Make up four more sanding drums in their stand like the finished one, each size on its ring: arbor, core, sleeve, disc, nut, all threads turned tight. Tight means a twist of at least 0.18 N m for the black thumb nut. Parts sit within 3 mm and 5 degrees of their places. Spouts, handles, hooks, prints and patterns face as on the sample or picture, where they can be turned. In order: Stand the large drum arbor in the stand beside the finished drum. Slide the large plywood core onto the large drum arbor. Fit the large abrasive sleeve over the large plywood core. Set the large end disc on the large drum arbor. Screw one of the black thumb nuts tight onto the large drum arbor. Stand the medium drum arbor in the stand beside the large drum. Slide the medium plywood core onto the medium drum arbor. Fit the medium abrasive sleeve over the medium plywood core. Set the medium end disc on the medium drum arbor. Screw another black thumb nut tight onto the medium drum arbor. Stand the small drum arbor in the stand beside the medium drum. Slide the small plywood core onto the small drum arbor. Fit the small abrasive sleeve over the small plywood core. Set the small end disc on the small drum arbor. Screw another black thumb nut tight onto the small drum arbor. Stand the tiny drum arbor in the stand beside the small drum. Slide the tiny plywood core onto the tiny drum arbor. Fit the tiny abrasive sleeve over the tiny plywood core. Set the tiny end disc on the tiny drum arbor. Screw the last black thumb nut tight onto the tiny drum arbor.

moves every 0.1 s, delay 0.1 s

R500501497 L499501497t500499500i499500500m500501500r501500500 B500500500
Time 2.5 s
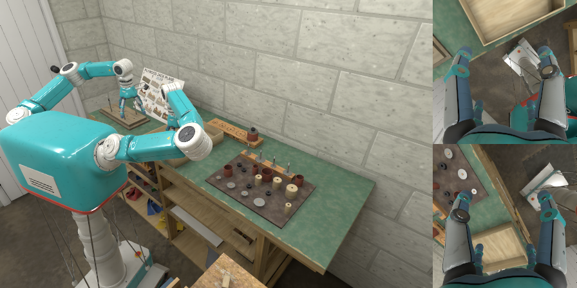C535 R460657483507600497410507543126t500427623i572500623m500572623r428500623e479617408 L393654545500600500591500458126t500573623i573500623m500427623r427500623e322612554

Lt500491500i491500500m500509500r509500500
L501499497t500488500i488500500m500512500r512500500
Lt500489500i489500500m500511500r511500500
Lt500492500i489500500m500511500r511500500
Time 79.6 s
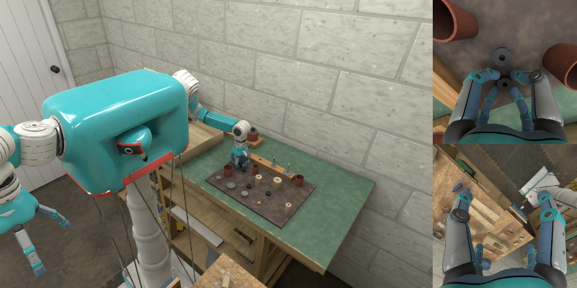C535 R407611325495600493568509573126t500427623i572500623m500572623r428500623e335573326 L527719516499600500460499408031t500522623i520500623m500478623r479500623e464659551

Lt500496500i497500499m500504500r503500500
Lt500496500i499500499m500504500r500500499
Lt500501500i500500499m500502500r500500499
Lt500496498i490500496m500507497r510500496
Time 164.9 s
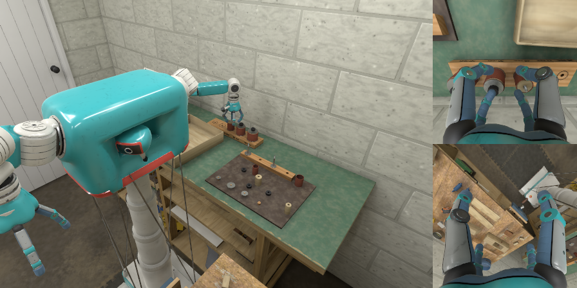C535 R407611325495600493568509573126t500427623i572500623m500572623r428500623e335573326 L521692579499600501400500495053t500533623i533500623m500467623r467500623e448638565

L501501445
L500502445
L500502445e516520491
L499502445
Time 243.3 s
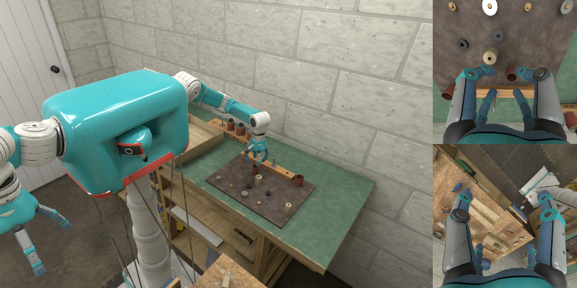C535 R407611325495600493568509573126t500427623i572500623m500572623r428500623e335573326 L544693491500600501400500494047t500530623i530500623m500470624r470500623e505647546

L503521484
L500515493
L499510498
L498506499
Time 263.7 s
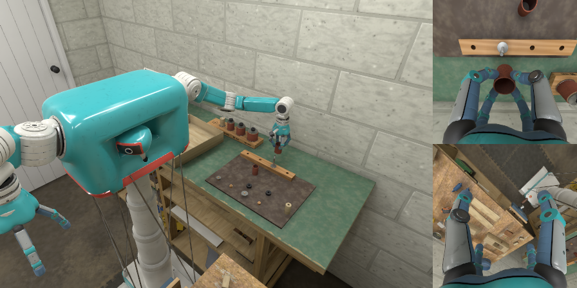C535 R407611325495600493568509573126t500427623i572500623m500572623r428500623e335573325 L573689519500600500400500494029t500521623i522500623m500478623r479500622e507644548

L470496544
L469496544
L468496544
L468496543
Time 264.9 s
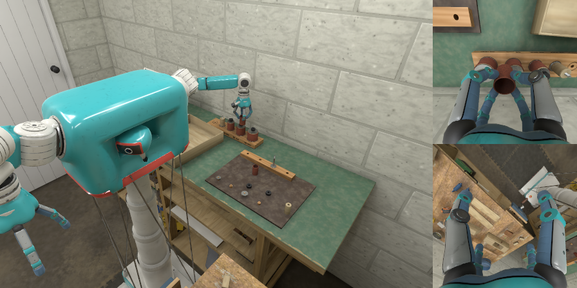C535 R407611325495600493568509573126t500427623i572500623m500572623r428500623e335573325 L534683576500600500400500493029t500521623i522500623m500478623r479500622e458631569

L466497541m501522489e495504498
L464499540m501522489e497507497
L464502538m501522489e500503499
L467507536m501522489e506508498
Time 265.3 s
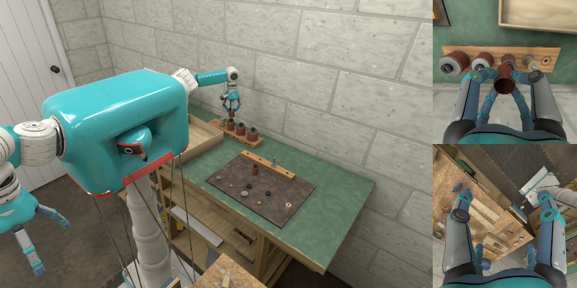C535 R407611325495600493568509573126t500427623i572500623m500572623r428500623e335573325 L517681598500600500400500493029t500521623i522500623m500478623r479500622e447630569

L474516528m502522489e513512498
L484521515m502522489e517510500
L493519505m502522489e519508501
L498514499m502522489e520507501
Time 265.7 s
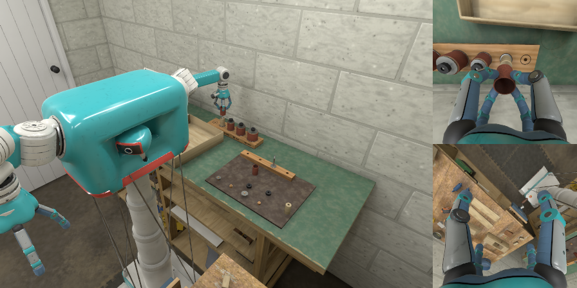C535 R407611325495600493568509573126t500427623i572500623m500572623r428500623e335573326 L507685610500600500400500493029t500521623i522500623m500478623r479500622e444632566

L499508498m502522489e520505502
L499505498m502522489
Lm502522489
L499501498m502522490
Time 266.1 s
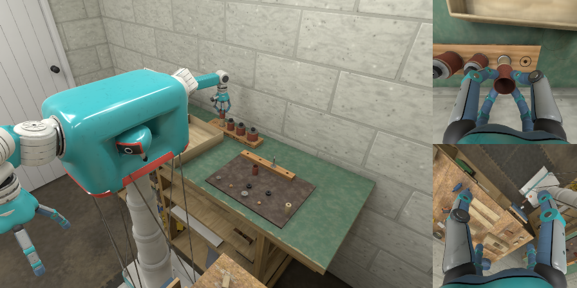C535 R407611325495600493568509573126t500427623i572500623m500572623r428500623e335573326 L506691611500600500400500493029t500521623i522500623m500478623r479500622e444634566

Lm502522490
Lm502522490
Lm502522489
Lm502522489
Lm502522489
Lm502522489
Lm502522489
Lm502522489
Lm502522490
Lm502522490
L500501497m502522489
Lm502522489
Lm502522489
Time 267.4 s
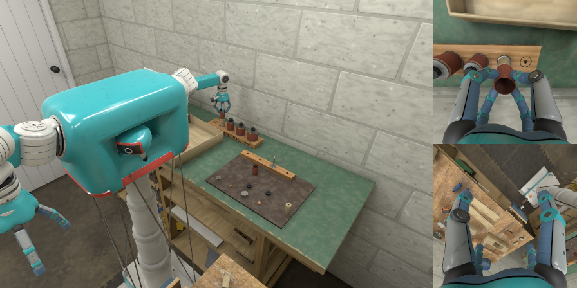C535 R407611325495600493568509573126t500427623i572500623m500572623r428500623e335573326 L506691611500600500400500493029t500521623i522500623m500478623r479500622e444634566

Lm502522489
Lm503522489
Lm503522489
L499501497m503522489
L499502497m503522489
L499503498m503522489
L499503498m503522489
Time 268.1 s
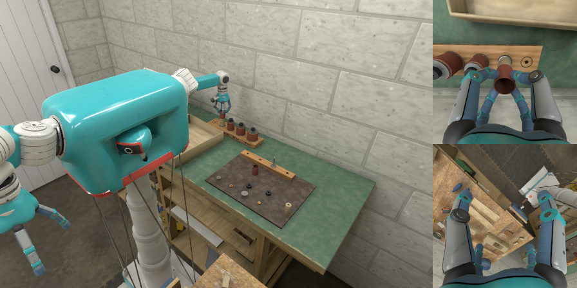C535 R407611325495600493568509573126t500427623i572500623m500572623r428500623e335573326 L506692610500600500400500493029t500521623i522500623m500478623r479500622e445635566

L499504498m503522489
L498506498m503522489
L498506498m503522489
L499504498m503522489
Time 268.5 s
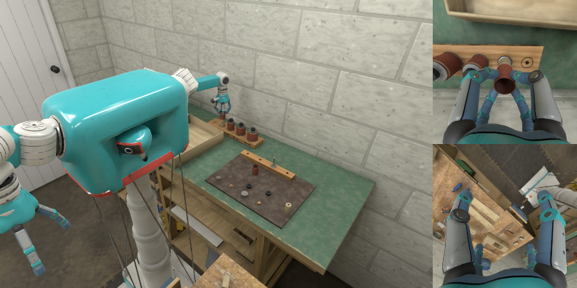C535 R407611325495600493568509573126t500427623i572500623m500572623r428500623e335573326 L506693611500600500400500493029t500521623i522500623m500478623r479500622e445635565

L499503498m503522489
Lm503522489
Lm503522489
Lm503522489
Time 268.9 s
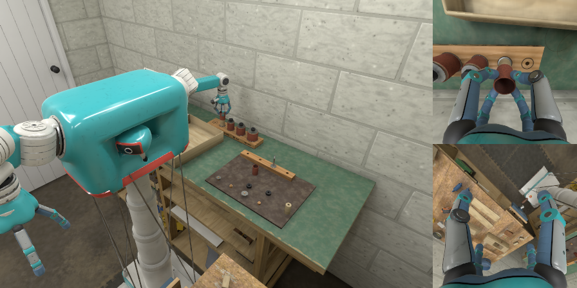C535 R407611325495600493568509573126t500427623i572500623m500572623r428500623e335573326 L506694611500600500400500493029t500521623i522500623m500478623r479500622e445636565

L499502498m503522489
L499509498m503522489
L499517498m503522489
L499523498m503522490
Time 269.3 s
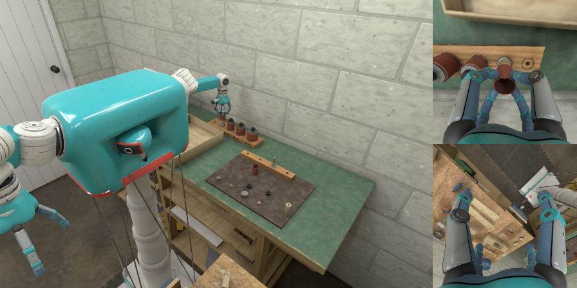C535 R407611325495600493568509573126t500427623i572500623m500572623r428500623e335573326 L506695611500600500400500493029t500521623i522500623m500478623r479500622e445636565

L499524498m503522490
L499519498m503522490
L498512498m503522489
L498508497m503522489
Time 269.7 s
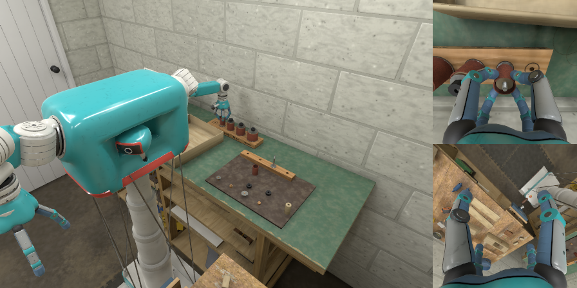C535 R407611325495600493568509573126t500427623i572500623m500572623r428500623e335573326 L506704611500600500400500493029t500521623i522500623m500478623r479500622e447640564

Lm503522489
L499503498m503522489
L499503498m503522490
Lm503522489
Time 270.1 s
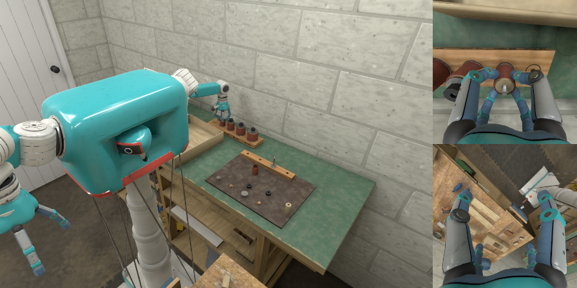C535 R407611325495600493568509573126t500427623i572500623m500572623r428500623e335573326 L506705610500600500400500493029t500521623i522500623m500478623r479500622e447640563

Lt501486494m503522489
Lt500489496i483500493m503517493r515500493
L499501498t500496499i494500498m501506498r505500498
L499500498t500501500i501500500m500499500r499500500
Lt500502500i502500500m500498500r498500500
L499499498t500503500i503500500m500497500r497500500
L499489497t500504500i504500500m500496500r496500500
L499478495t500505500i505500500m500494500r494500500
L500473485r496500500
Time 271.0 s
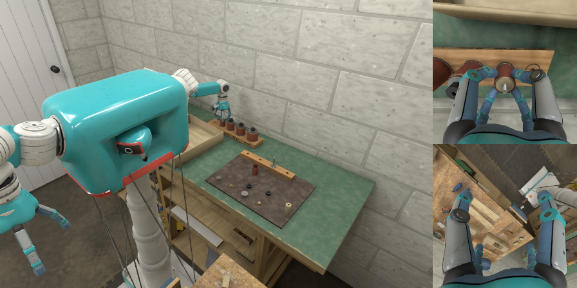C535 R407611325495600493568509573126t500427623i572500623m500572623r428500623e335573326 L506703610500600500400500493037t500525623i526500623m500475623r475500623e447639564

L503473473t500503500m500497500
L505481461
L506489451
L507494448r499500501
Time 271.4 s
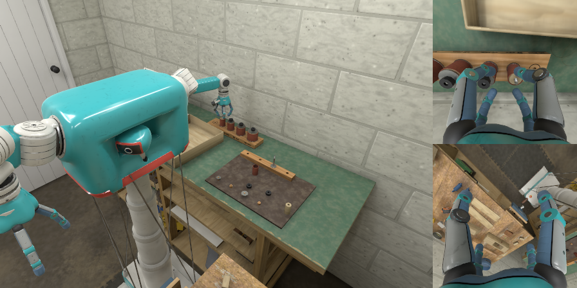C535 R407611325495600493568509573126t500427623i572500623m500572623r428500623e335573326 L508693603500600501400500493046t500529623i529500623m500470623r471500623e441637563

L507497447
L507499447r499500500e512517494
L507500448499501500500
L506501447
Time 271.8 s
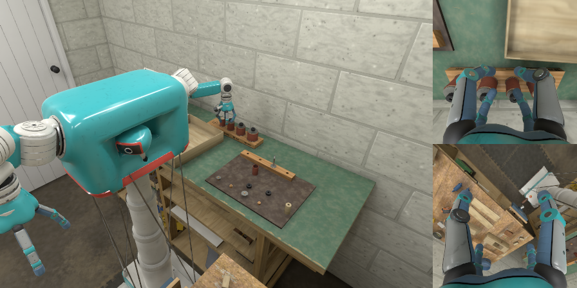C535 R407611325495600493568509573126t500427623i572500623m500572623r428500623e335573326 L512690578500600501400500493046t500530623i530500623m500470623r470500623e438642559

L506501447
L507500448
L507500447e524511499
L507500447e526504505
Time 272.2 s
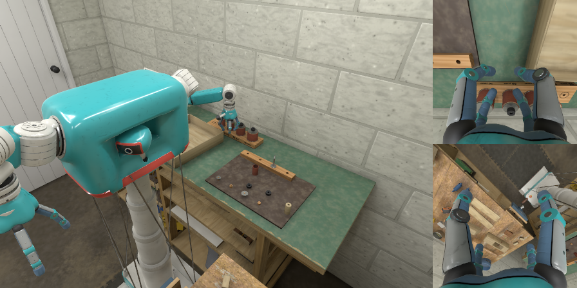C535 R407611325495600493568509573126t500427623i572500623m500572623r428500623e335573326 L514690558500600501400500494046t500530623i530500623m500470623r470500623e442649556

L507500448e530496511
L507500448e536490515
L506500448e542487515
L506500447e548487512
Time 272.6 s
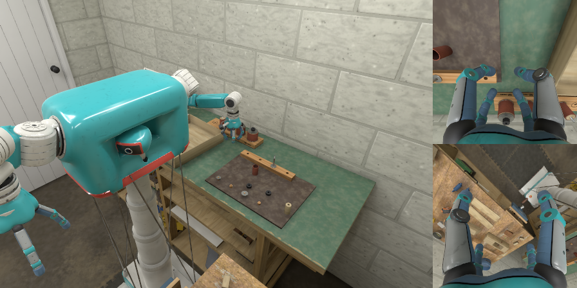C535 R407611325495600493568509573126t500427623i572500623m500572623r428500623e335573326 L518690535500600501400500494046t500530623i530500623m500470623r470500623e452647560

L507500447499499501500e553490506
L507501448e554494499
L506501447e553499491
L506500447e552500486
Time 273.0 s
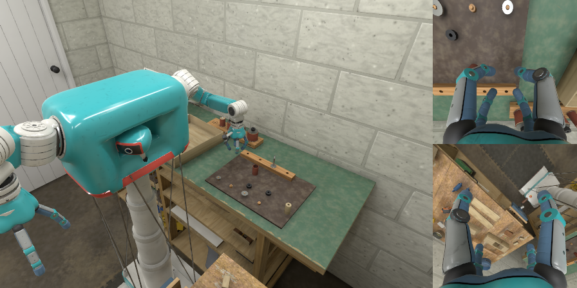C535 R407611325495600493568509573126t500427623i572500623m500572623r428500623e335573326 L522690512500600501400500494046t500530623i530500623m500470623r470500623e475644562

L506500446e553498481
L506502446e549500475
L506504447e543502471
L506509449500500500500e533509468
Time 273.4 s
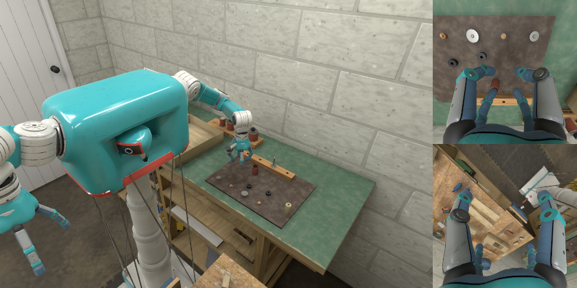C535 R407611325495600493568509573126t500427623i572500623m500572623r428500623e335573326 L525690490500600500400500494046t500530623i530500623m500470623r470500623e500645551

L506514451e521516467
L505519460
L503522472
L500520484
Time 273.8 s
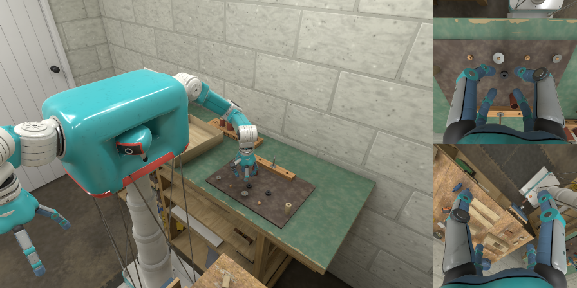C535 R407611325495600493568509573126t500427623i572500623m500572623r428500623e335573326 L529696467500600501400500494046t500530623i530500623m500470623r470500623e512653533

L499515493
L499510498
L498506499
L498503499
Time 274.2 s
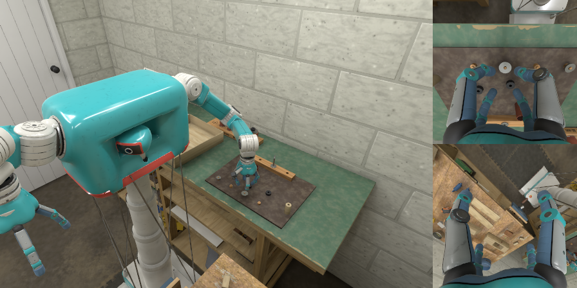C535 R407611325495600493568509573126t500427623i572500623m500572623r428500623e335573326 L530703463500600500400500494046t500530623i530500623m500470623r470500623e512656530

L498502499
hold
hold
hold
L499513499
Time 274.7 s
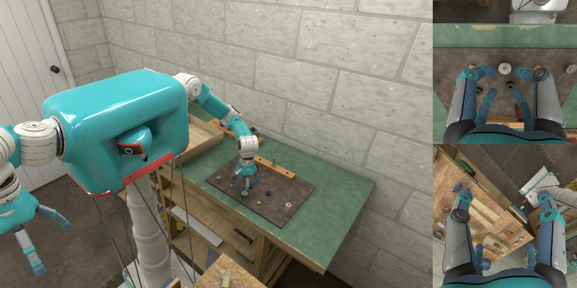C535 R407611325495600493568509573126t500427623i572500623m500572623r428500623e335573326 L529703463500600500400500494046t500530623i530500623m500470623r470500623e511656530

L499525499
L498529499
L498526499
L498519499
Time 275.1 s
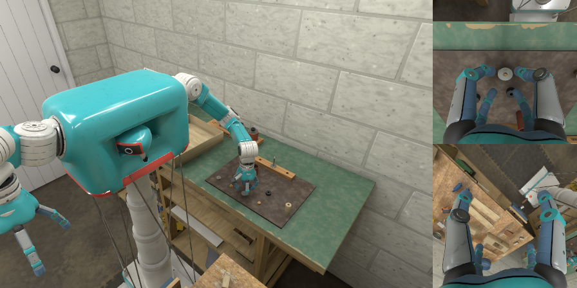C535 R407611325495600493568509573126t500427623i572500623m500572623r428500623e335573326 L529712463500600500400500494046t500530623i530500623m500470623r470500623e509658530

L499511499
L499507499
hold
L498502499
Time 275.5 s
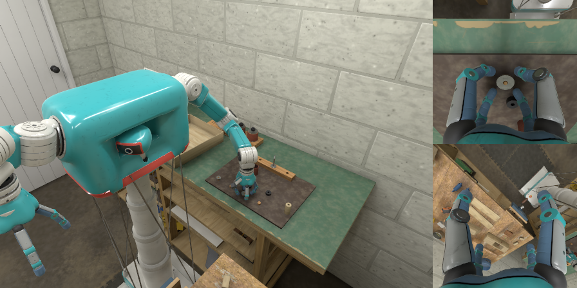C535 R407611325495600493568509573126t500427623i572500623m500572623r428500623e335573326 L530717463500600500400500494046t500530623i530500623m500470623r470500623e507660529

hold
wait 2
Lt500494500i495500500m500506500r504500500
hold
Lt500494500i495500500m500506500r504500500
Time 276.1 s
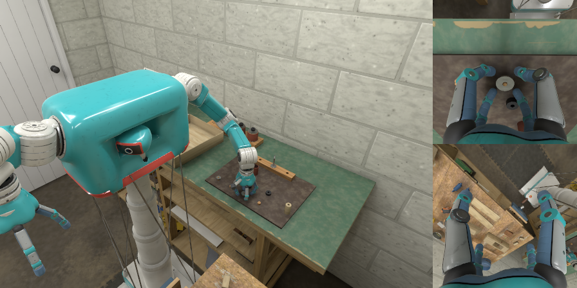C535 R407611325495600493568509573126t500427623i572500623m500572623r428500623e335573326 L529718463500600500400500494044t500529623i529500623m500471623r471500623e507660529

Lt500494500i495500500m500506500r504500500
Lt500494500i495500500m500506500r504500500
Lt500494500i495500500m500506500r504500500
Lt500499499i495500500m500502499r504500500
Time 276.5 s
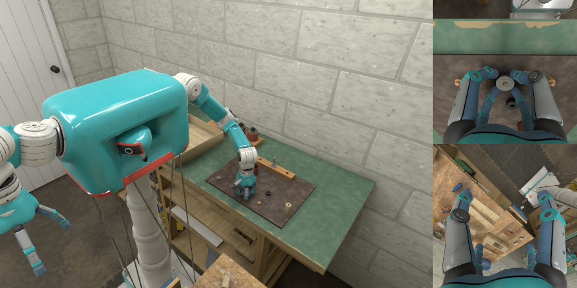C535 R407611325495600493568509573126t500427623i572500623m500572623r428500623e335573326 L529718463500600500400500494029t500521624i523500623m500478624r476500623e507660529

Lt500500499i495500500m500501499r504500500
Li495500500r500500501
Lt500495499i496500498m500507498r504500499
Lt500491497i492500496m500512496r509500496
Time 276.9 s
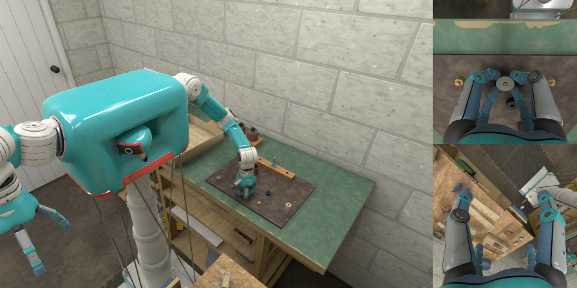C535 R407611325495600493568509573126t500427623i572500623m500572623r428500623e335573326 L529718463500600500400500494029t500520623i519500624m500478624r477500624e507660529

Lt500491497i490500495m500513495r511500495
L498494500r511500495
L498482501
L497472510
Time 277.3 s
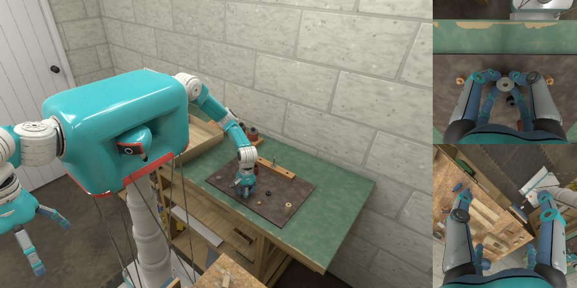C535 R407611325495600493568509573126t500427623i572500623m500572623r428500623e335573326 L529716463500600500400500494025t500518623i518500623m500480624r478500623e507660529

L495466522i492500496r510500496
L492469535
L490477544
L489485549
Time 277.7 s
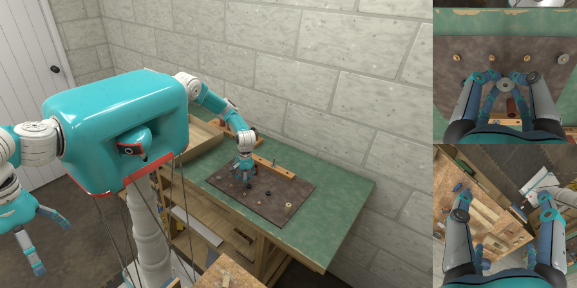C535 R407611325495600493568509573126t500427623i572500623m500572623r428500623e335573326 L528702475500600500400500494025t500518623i517500622m500480624r478500623e507652539

L489490550
L490493550
L490495551
L490496551
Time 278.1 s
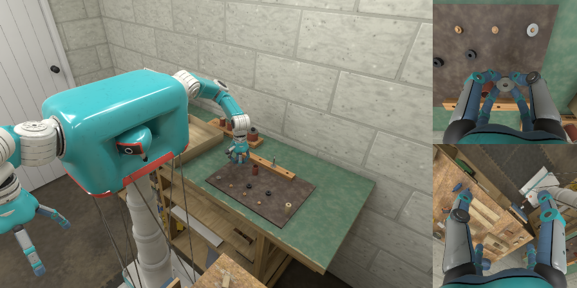C535 R407611325495600493568509573126t500427623i572500623m500572623r428500623e335573325 L524698498500600500400500494025t500518623i517500622m500480624r478500623e496636559

L490497552
L490497552i493499497r510499496
L490497552e450480515
L490497552e444499507
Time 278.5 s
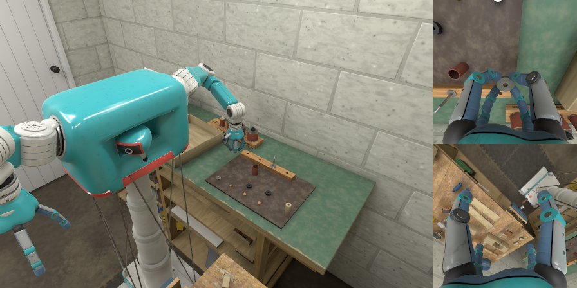C535 R407611325495600493568509573126t500427623i572500623m500572623r428500623e335573325 L520696521500600500400500494025t500518623i517500622m500480624r478500623e478619572

L489496554e444510500
L489496553e452516494
L491496552e461521490
L491496551i493499498m499513495r510499496e471522488
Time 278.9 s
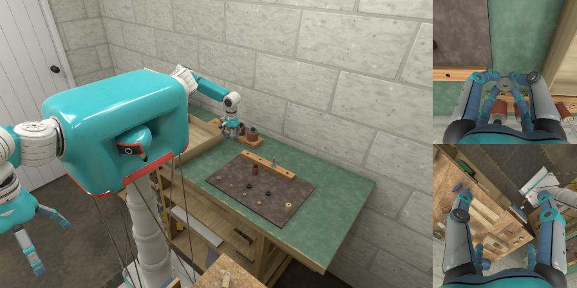C535 R407611325495600493568509573126t500427623i572500623m500572623r428500623e335573325 L516693546500600500400500493025t500518623i517500622m500480624r478500623e453620572

L491497551i494499498r510499496e481523488
L491497551i493499497m499513494r511499495e491526488
L491496552i493499497m499513494r510499496e499527489
L491495552i493499497m499513494r510499496e508526491
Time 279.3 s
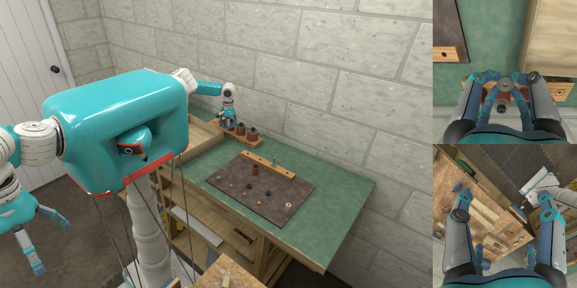C535 R407611325495600493568509573126t500427623i572500623m500572623r428500623e335573325 L513692569499600500400499493025t500518623i518500623m500480624r478500623e439629567

L492496551i493499497m499513494r510499496e516525493
L492498551i493498497m499513494r510498496e522516499
L491500551i493498497m499513494r510498496e525501507
L492502549t500492496i494498497m499513494r510498496
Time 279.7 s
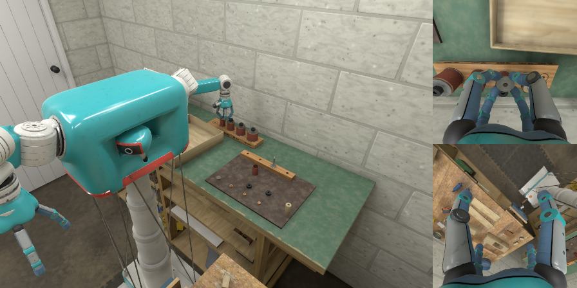C535 R407611325495600493568509573126t500427623i572500623m500572623r428500623e335573326 L509690593499600499400499493025t500518623i518500623m500480623r478500623e439637563

L493507541i494498497m499513494r510498496
L494511530i494498497m499513494r510498496
L496513516i494498497m499513494r510498496
L498511505i494498497m499513494r510498496
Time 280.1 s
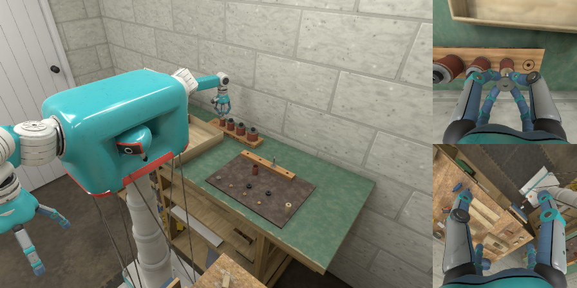C535 R407611325495600493568509573126t500427623i572500623m500572623r428500623e335573326 L506694610499600499400499493025t500518623i518500623m500480623r478500623e444634565

L499507500t500493497i494498498m499513494r510498496
L499504498i494498498m499513494r510498496
L499503497i494498498m499513494r510498496
Li494498497m499513494r510498496
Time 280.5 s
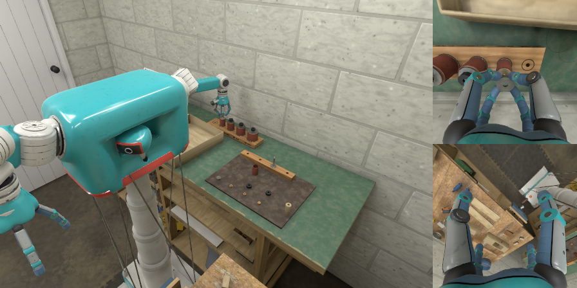C535 R407611325495600493568509573126t500427623i572500623m500572623r428500623e335573326 L506697611499600500400499494025t500518623i518500623m500480623r478500623e445635565

L499501498i494498497m499513494r510498496
Li494498497m499513494r510498496
Li494498497m499513494r510498496
Li494498498m499513494r510498496
Li494498498m499513494r510498496
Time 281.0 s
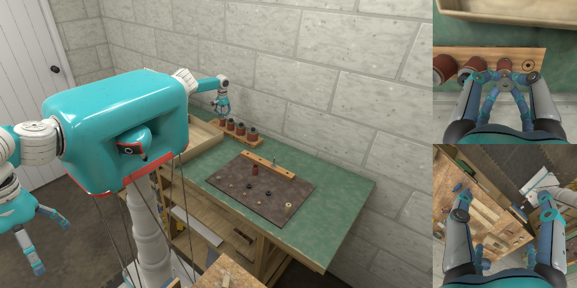C535 R407611325495600493568509573126t500427623i572500623m500572623r428500623e335573326 L506697611499600500400499493025t500518623i518500622m500480623r478500623e445636565

Li494498498m499513494r510498496
Li494498497m499513494r510498496
Li494498497m499513494r510498496
L499501497i494498497m499513494r510498496
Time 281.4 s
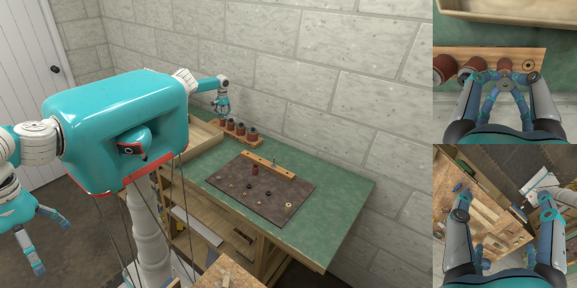C535 R407611325495600493568509573126t500427623i572500623m500572623r428500623e335573326 L506697611499600500400499493025t500518623i518500623m500480623r478500623e445636565

L499502496i494498498m499513494r510498496
L498502495i494499498m499513494r510498496
L498502496i494499498m499513494r510498496
L498502498t500492496i494499497m499513494r510497496
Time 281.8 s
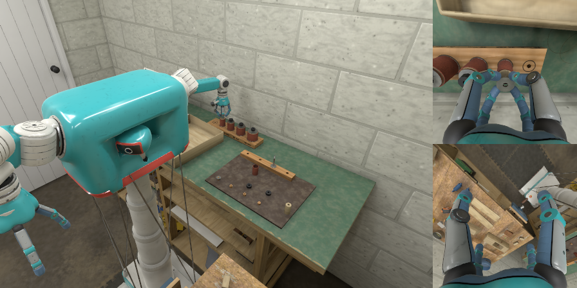C535 R407611325495600493568509573126t500427623i572500623m500572623r428500623e335573326 L506698610499600500400499494025t500518623i518500623m500480623r478500623e445636565

L499502498i494499497m499513494r510497496
L499502498i494499497m499513494r510497496
L499503498i494499498m499514494r510497496
L499503498i494499498m499514494r510497496
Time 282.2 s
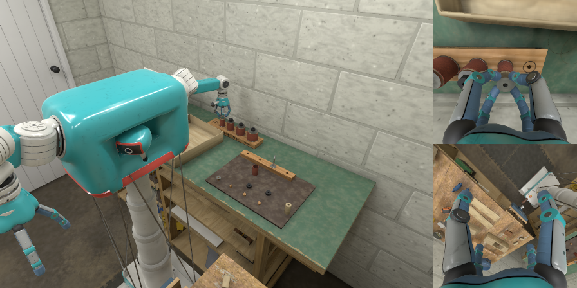C535 R407611325495600493568509573126t500427623i572500623m500572623r428500623e335573326 L506698610499600500400499493025t500518623i518500622m500480623r478500623e445636565

L499502498i494499498m499514494r510497496
L499502498i494499498m499514494r510497496
Li494499498m499514494r510497496
Li494499497m499514494r510497496
